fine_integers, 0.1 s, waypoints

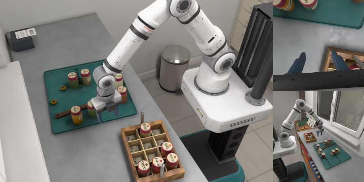R 573 43 130, 0 0 -100, -98 -22 0, 64. Base. Camera 714 812 1071, -23 -66 -71, -95 32 0
57308,4267,12996,-24494,19662,58,6431,0,0,0

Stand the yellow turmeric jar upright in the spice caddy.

61191,420,12870,-25887,17795,60,6431,26,3,0
